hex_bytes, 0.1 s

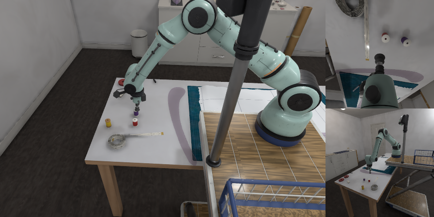R -113 691 790, -3 100 -1, -45 -1 89, 40. Camera 818, 1 65 76, 100 -2 0

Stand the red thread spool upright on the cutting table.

8198518B38117DA7E0000
